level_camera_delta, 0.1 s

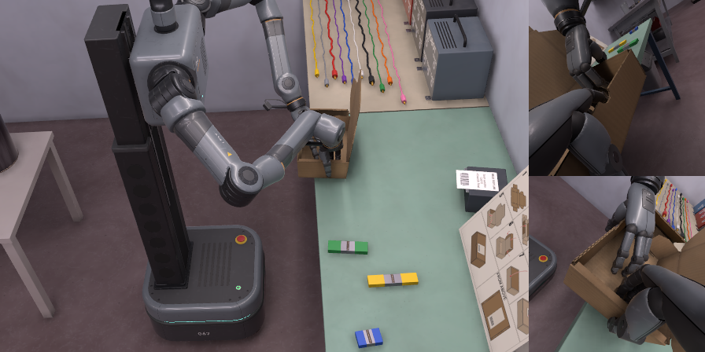R 99 1352 1407, 2 97 -23, 8 23 97, 16, tips 14 33 122, 25 66 124, 6 66 124, -14 63 120. L 42 1381 1545, 6 98 -16, -56 17 81, 96, tips 17 21 117, 30 -114 119, 6 -120 118, -19 -114 118. Base. Camera 2181, -5 69 72, 100 7 0

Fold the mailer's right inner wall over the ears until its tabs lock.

R501497496499500499485t504529488i498477491m500483491r500498500 L500510505503498505500t500500500i500502501m500507503r501506503 B500500500
